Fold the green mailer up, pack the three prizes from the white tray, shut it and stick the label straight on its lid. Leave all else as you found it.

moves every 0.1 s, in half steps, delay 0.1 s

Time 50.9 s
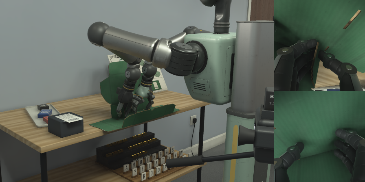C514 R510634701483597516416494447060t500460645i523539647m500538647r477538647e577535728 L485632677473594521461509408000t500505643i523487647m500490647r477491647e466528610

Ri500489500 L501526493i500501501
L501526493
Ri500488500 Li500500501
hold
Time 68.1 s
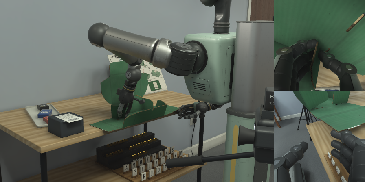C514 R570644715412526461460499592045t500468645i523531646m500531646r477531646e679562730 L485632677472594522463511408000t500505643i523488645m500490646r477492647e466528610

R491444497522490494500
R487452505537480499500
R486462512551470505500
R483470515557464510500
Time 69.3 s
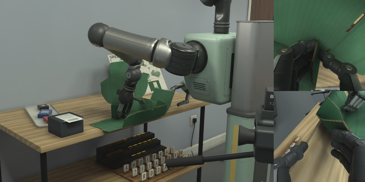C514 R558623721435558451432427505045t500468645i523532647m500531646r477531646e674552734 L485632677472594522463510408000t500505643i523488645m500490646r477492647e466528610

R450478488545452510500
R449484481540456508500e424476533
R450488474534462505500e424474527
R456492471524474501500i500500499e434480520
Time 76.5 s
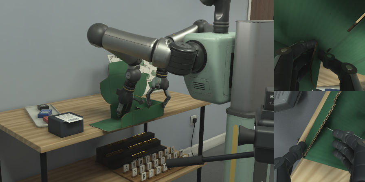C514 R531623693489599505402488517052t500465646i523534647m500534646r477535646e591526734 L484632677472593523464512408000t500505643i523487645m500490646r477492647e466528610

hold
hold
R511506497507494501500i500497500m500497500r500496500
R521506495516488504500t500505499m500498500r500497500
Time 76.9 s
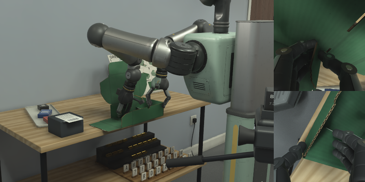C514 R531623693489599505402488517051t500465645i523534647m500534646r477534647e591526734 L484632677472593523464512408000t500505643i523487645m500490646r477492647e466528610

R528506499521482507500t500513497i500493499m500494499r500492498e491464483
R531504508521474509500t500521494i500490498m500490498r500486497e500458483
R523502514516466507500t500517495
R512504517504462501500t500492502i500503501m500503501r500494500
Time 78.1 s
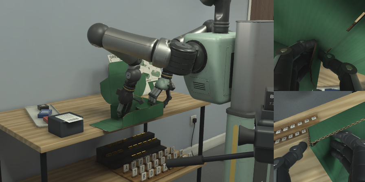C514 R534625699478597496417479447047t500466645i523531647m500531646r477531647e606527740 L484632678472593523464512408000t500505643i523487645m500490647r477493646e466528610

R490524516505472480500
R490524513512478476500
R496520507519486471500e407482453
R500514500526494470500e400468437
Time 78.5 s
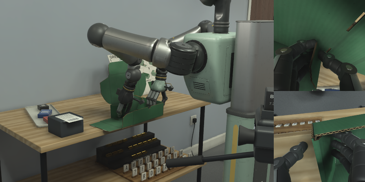C514 R532630702492600495429491430046t500467645i523531647m500531646r477531647e597527737 L484632678472593523464512408000t500505643i523487645m500490647r477493646e466528610

R503510497525498474500e411474437
R503506497521500481500e434492451
R504504498513500490500
Rr500498500
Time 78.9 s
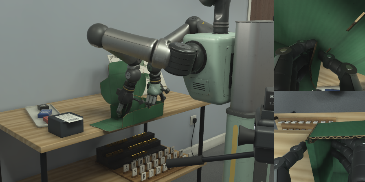C514 R532632703510599512431516429046t500467645i523531647m500531646r477530647e579522725 L484632678472593523464512408000t500505643i523486645m500490647r477493646e466528610

hold
Rr500498500
Rt500502500i500498500m500498500r500498500
R506502506t500505500i500495500m500495500r500499500
R510504510
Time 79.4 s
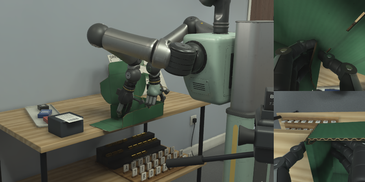C514 R533632703512598514432518429046t500468645i523531647m500531646r477530647e578522724 L484632678472593523464512408000t500505643i523486645m500490647r477493646e466528610

Rt500505500i500499500m500501500r500499500
Rt500505500m500500499r500499500
R507504504500502497500t500505500m500499500r500499500
R507504504t500505500i500499499m500499500r500499500
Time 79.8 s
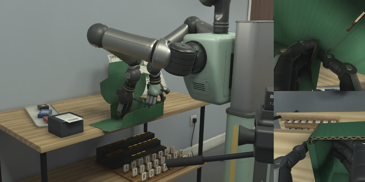C514 R533632703511598514432518429042t500474645i523533647m500533647r477533647e579522725 L484632678472593523464512408000t500505643i523486645m500490647r477493646e466528610

Rt500505500m500499500r500499500
Rt500505500i500499500m500499500r500499500
R506504503500500500500t500505500i500499500m500499500r500499500
R506504503499500501500t500505500i500499500m500499500r500499500
R504504504494498503500t500505500i500499500m500499500r500499500
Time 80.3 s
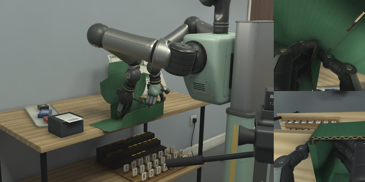C514 R533632703512598513431518430037t500480645i523534647m500534647r477535647e579522725 L484632678472593523464512408000t500505643i523486645m500490647r477493646e466528610

R504502504493498504500t500505500m500499500r500499500
R506502503493500507500t500505500i500499500
R506502503492500509500t500505500i500499500m500499500r500499500
R504500504487500510500t500505500
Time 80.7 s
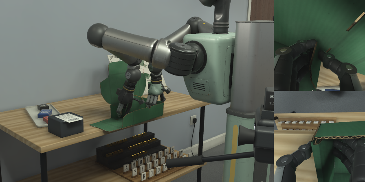C514 R534632704508599509431512429033t500485645i523535647m500535647r477535647e583523728 L484632678472593523464512408000t500505643i523486645m500490647r477493646e466528610

R504500504486500512500t500505500i500499500m500499500r500499500
R504500501486500514500t500505500m500499500r500499500
R504498501486500514500t500505500r500499500
R503496503485500516500t500501500
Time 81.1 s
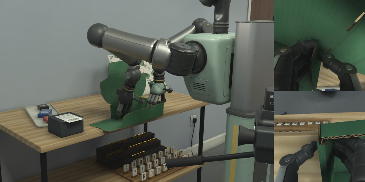C514 R534632704499600500431499428028t500490645i523535647m500536647r477536647e592525734 L484632678472593523464512408000t500505643i523486645m500490647r477493646e466528610

R503498503483500517500t500506497i500495499m500495499r500495499
R503498503482500516500t500515491i500489498m500489498r500489498e559516526
R503498503483500515500t500523485i500484497m500484497r500484497
R500498503490500510500t500522485i500484496m500484496r500484496
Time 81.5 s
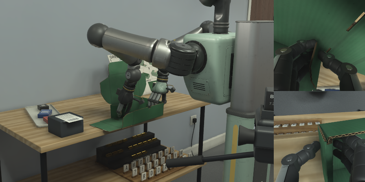C514 R534632704488599488431483429021t500495643i523533647m500534647r477534646e604528740 L484632678472593523464512408000t500505643i523486645m500490647r477493646e466528610

Rt500522486i500483496m500483496r500483496
Rt500521487
hold
Rt500521487r500486497
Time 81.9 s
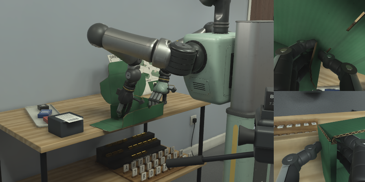C514 R535632705484597484432478430014t500498641i523529646m500529646r477530646e608529742 L484632678472593523464512408000t500505643i523486645m500490647r477493646e466528610

Rt500522486
hold
hold
hold
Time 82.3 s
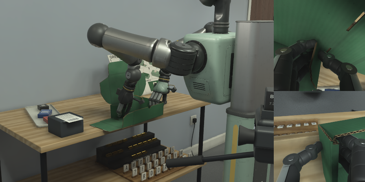C514 R535632705484597484432478430009t500499641i523525645m500526645r477527645e608529742 L484632678472593523464512408000t500505643i523486645m500490646r477493646e466528610

R497496494510500490500
R494498492522500480500
R491498492528500474500 L501518493
R491498492528500474500
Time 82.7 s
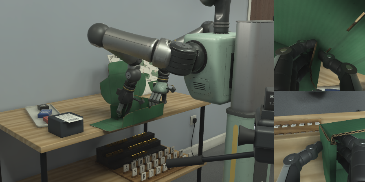C514 R535632705491599491431488429009t500499642i523525645m500525645r477526645e601527739 L484632678472593523464511408000t500505643i523487645m500490646r477493646e466528610

R493500493528500474500e402478440
R494502494526500475500t500523485i500491499m500491499r500491499e408484437
R494504494521500481500
R496504496511500488500
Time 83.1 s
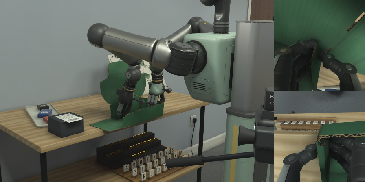C514 R534632704510599511431514429008t500498643i523523644m500523644r477524644e582522727 L484632678472593523464512408000t500505643i523487645m500490646r477493646e466528610

R496504496501500499500t500524484r500493499
R497502497494500506500
R497502497490500510500
R497502497490500510500
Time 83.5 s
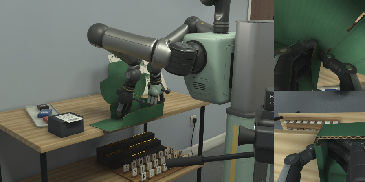C514 R535632704512598513431518429005t500500642i523521645m500522645r477522645e580522726 L484632678472593523464512408000t500505643i523487645m500490646r477493646e466528610

R497500497489500512500
R497500497488500513500t500523485i500492498m500492498r500491498
R497500497485500516500
R497498497482498516500
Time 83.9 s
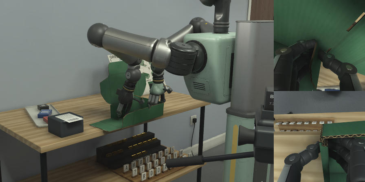C514 R535632704504600505430506429004t500501642i523522645m500522645r477523645e588523732 L484632678472593523464512408000t500505643i523487645m500490646r477493646e466528610

R496496499482498516500
R496496499483500517500
R496496499482500519500t500521486i500490497m500490497r500490497
R496496499482500519500
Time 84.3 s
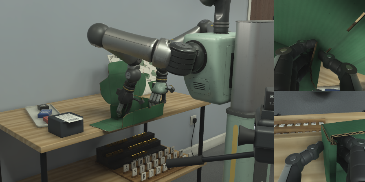C514 R535632705493599493431490429004t500502642i523523646m500523645r477524646e600527738 L484632677472593523464511408000t500505643i523487645m500490646r477493646e466528610

R494496497488500513500
R494496497
hold
Rt500519487i500489496r500488496
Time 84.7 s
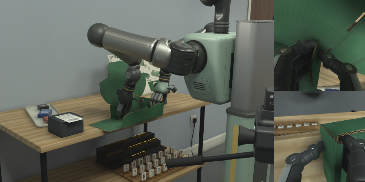C514 R535632705485598484432478430003t500503641i523523646m500524646r477524646e608530742 L484632678472593523464511408000t500505643i523487645m500490646r477493646e466528610

Rt500517490i500490497m500490497r500490497 Lt500488494m500511496r500509496
Rt500513493i500492498m500492498r500492498 L503516494t500496498i500501500m500504499r500503499
Rt500510494i500494498m500494498r500494498 Lt500501500i500499500m500499500r500499500
Rt500509495i500495498m500495498r500495498 L503512494
Rt500507496i500496498m500496498 L504506493t500501500m500499500r500499500
Rt500506498i500496499m500496499r500496499 L511486488i500498501m500499500r500499500
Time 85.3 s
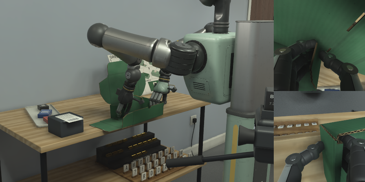C514 R535632705485597484432478430004t500502642i523523646m500524646r477524646e609530742 L484632677472593522464511407000t500507643i523486644m500489647r477491647e466528610

Ri500496499m500496499 L519462485t500502500i500496501m500497500r500497500
Rt500505498i500496499m500496499 L525436485501500499500t500509500i500492501m500494500r500492500
Ri500495499m500494499r500494498 L532424487503502494500t500516501i500489501m500491500r500489500e507452476
Rt500505498e499496499 L541436512509510481500t500517501i500487501m500489500r500487500
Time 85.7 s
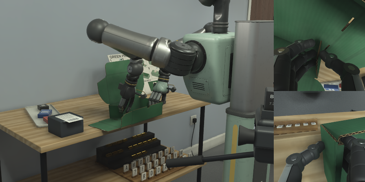C514 R534632705484597484432477430005t500503642i523524646m500525646r477526646e608530742 L488623675473594523464512408009t500511643i523481646m500485647r477487647e466524608

L549456541519516466500t500516501i500486501m500488500r500487500
L551474560525520457500t500514501i500487501m500488500r500487500
L548486568527522454500t500513501i500487500m500488500r500488500
Rt500504498m500495498 L547496570527522457500t500513500i500488500m500488500r500488500
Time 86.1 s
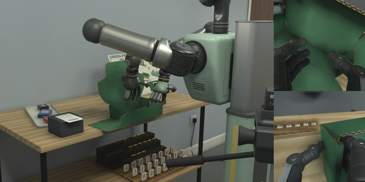C514 R534632705484597484432477430005t500503642i523524646m500525646r477525646e608529741 L499614684500593537459534415040t500529645i523466647m500472647r477472647e463523597

R501498499 L544502570525518463500t500513500i500487500m500488500r500488500e486556492
L538512561516512474500t500511500m500491500r500490500e495544517
L531524552508506488500i500495500e504530540
L525532546504502496500i500499500
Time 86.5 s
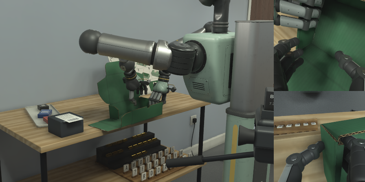C514 R534632704484597484432477430005t500502642i523524646m500525646r477525646e608529741 L508615698526584548460555426065t500542645i523452647m500459647r477459647e460534595

L521530539i500502500
L512530522
L504530507i500503500
L498530496i500503500
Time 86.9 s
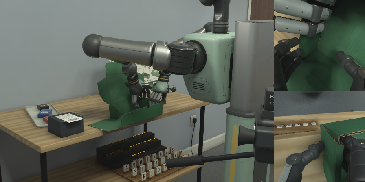C514 R534632705484597484432477430005t500502642i523524646m500525646r477525646e608529742 L511622706527583549460556427070t500544645i523453647m500457647r477457647e462538604

L496532493i500503500
L496534493i500506500
L494536494i500509500m500508501
Li500513500m500511501
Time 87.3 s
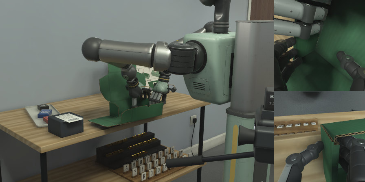C514 R534632704484597484432478430006t500501643i523524646m500524646r477524646e608529741 L511625705529581551460559430079t500545645i523447646m500448646r477457647e461542603

L493528496i500517500m500515501
Li500520500m500518501
Li500521500m500519501
Li500523500m500521501
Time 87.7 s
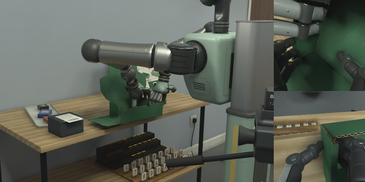C514 R534632704484597484432477430006t500501643i523524646m500524646r477524646e608529741 L511625705529580552460560431079t500544645i523447645m500448645r477457647e461543602

Li500524500m500522502
Li500524500m500523502
Li500524499m500523501
Li500524499m500523501
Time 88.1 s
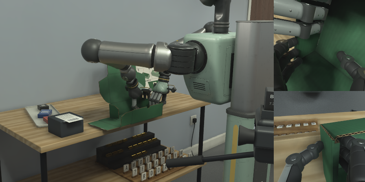C514 R534632704484597484432478430006t500501643i523524646m500524646r477524646e608529741 L511625705530579553461561431076t500545645i523452646m500452646r477457647e461543601

Li500524499m500523501
Li500524498m500523500
Rm500496499r500496499 Lt500501500i500519499m500518501
Rt500503499i500498500m500498500r500498500 L494526494t500497500i500505500m500505501r500504500
Rt500499500i500501500m500501500r500500499 L493512493t500496500i500501500m500501500r500505500
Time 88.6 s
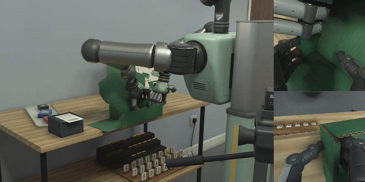C514 R534632704484597484432478430006t500501643i523524646m500524646r477524646e608529741 L511624705530579553461561431074t500545645i523454647m500454646r477457647e461543601

Rr500501500 L490490490i500501500m500501500e506470514
Rt500499500 L490464485490500504500t500500499i500501500m500501500r500500499
R500496497503500500500t500499500i500501500m500501500r500501500 L485446466t500494499i500505500m500504500r500503499
R496498496507500496500t500498500i500502500m500502500r500502500 L475442440499500501500t500493499i500505500m500504500r500503500
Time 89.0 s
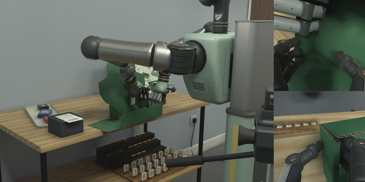C514 R534632705484597484432477430009t500499644i523525646m500525646r477526646e608529742 L509622704528582550460557428071t500542645i523453647m500453647r477461647e461539601

R491500495510500490500t500493500i500505500m500505500r500505500 L464454419504494493500t500499500i500502500m500502500r500501500
R484500496514500486500t500484500i500509500m500509500r500509500 L460472406508484483500t500501500i500503500m500503500e487510366
R483500498517500485500t500479501i500511500m500512501r500512501 L458484399512478476500i500505500m500505500
R483500498517500485500t500475501i500512500m500513500r500513500 L460488398516476471500
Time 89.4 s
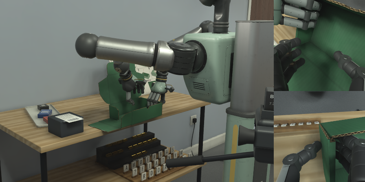C514 R532632704491599490431487429019t500494644i523529647m500530646r477530646e600527738 L502612688529579553468561427065t500539645i523456647m500456647r477463646e458537579

R486502497515498484500t500479501i500510500m500511500r500510500 L460490398518474470500t500498500i500501500m500501500r500501500
R486502497515498484500i500506500m500506500r500505500 L461492399518472470500t500500501i500502500m500503500r500499500
R486502500517500485500i500502500m500502500 L461494399518474470500i500502500
R486502500517500485500i500499500m500499500r500499500 L461494396518474470500t500501500
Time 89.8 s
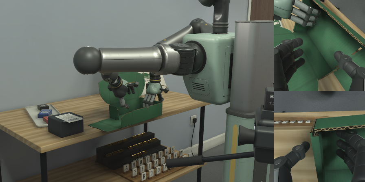C514 R529632704502600502431503427055t500470645i523541647m500543646r477542646e586525731 L493610666533565569496574432062t500539645i523460646m500460647r477463646e465546542

R490504499514500488500i500498500m500498500r500498500 L468502397516474471500m500501500
R494510500510500493500i500497500m500497500r500497500 L477512400514476474500
R500514503i500497500m500497500r500497500 L482530411515476473500e579510426
R503520506501500499500i500497500m500497500r500498500 L486552431518474470500e554508455
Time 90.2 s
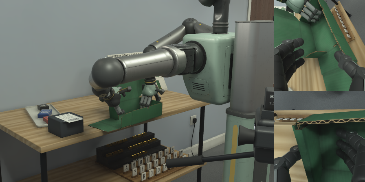C514 R526633704511599512432516428057t500467645i523539646m500541646r477541646e576524723 L485610644531549582524579444061t500540645i523462647m500462647r477462646e485551514

R504524507m500498501r500498501 L493558461515478476500
R506528508i500498501r500499501 L505548491508486486500
L509528508503494494500e479498516
Ri500500502 L506512508
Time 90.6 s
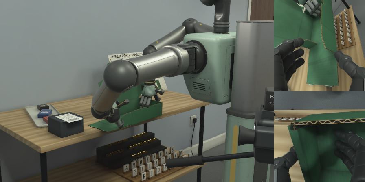C514 R525634704509599511432514428053t500467645i523536645m500537645r477537646e576525724 L484620634525535590546578457061t500540645i523462647m500462647r477462646e491551509

R509526508m500501502 L502502504
R509526508i500501502r500502502
Rm500502502
Ri500502502r500503502
Rm500503502r500504502 L502498504
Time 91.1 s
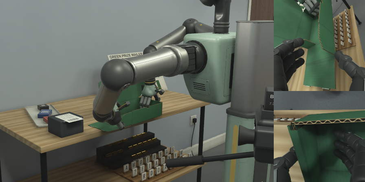C514 R525634703509599510432513428053t500467645i523535646m500537646r477537646e576525724 L484622635525534591546578458061t500540645i523462647m500462647r477462646e489551510

Ri500503502 L499498507
Rm500503502 L499500507
Ri500503502m500504502r500504501 L500500506
Rr500505501
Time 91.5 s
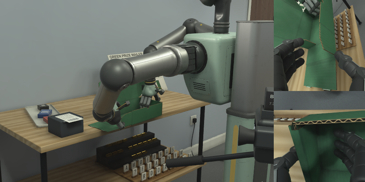C514 R525633704508599510432513428053t500467645i523536646m500537646r477537647e577525725 L484622636525534591546578458061t500540645i523462647m500462647r477462646e489551511

Ri500503502
Rm500504502
Ri500504502r500505501 L506498508
Rm500504502 L516498518500498500500
Rr500506501 L522498529
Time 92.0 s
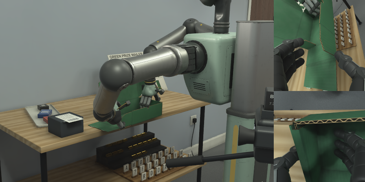C514 R525633704509599510432513428054t500467645i523536647m500538647r477538647e577525725 L485622637525534591546578458061t500540645i523462647m500462647r477462646e488551511

Rm500505502 L521496536499498499500
Ri500504501 L501496540499498499500
L480494539500498500500
L468494542
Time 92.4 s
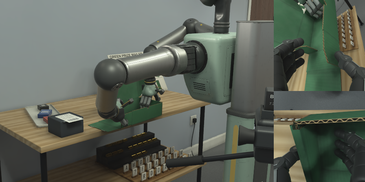C514 R525633704509599509432513428054t500467645i523537647m500538647r477538647e577525725 L487621644524535591547578458061t500540645i523462647m500462647r477462646e484552516

L467494543
Rm500505501r500506501 L476496549499502501500
L487498551t500499500
L498498554499506504500
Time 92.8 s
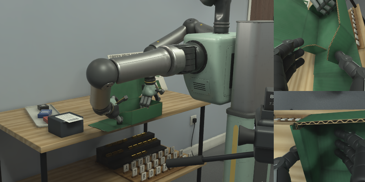C514 R525633704509599510432513428054t500467645i523537647m500539647r477538647e577525725 L481620654524535591547578458062t500541645i523462647m500462647r477462646e477552523

L510498554496510507500t500498500
L521498550495514509500
L528498546495516509500
L535498542496522510500
